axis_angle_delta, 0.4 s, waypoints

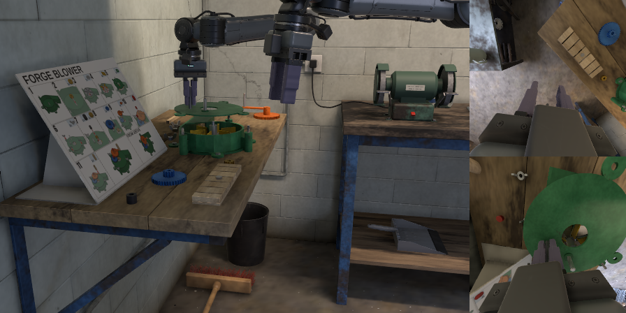R 331 -290 979, 2 0 -100, -99 13 -2, 10. L 260 243 1072, 12 1 -99, 9 -100 0, 39. Base. Camera 621 1071 1217, -29 -91 -29, -95 30 0

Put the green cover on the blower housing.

right position: 0.4 5.5 -1.4; rotation: 0.19 0.97 0.16 1.2; gripper: 0.0
left position: 0.0 -0.1 0.0; rotation: -0.91 -0.40 -0.09 0.1
base: 0.0 0.0 0.0
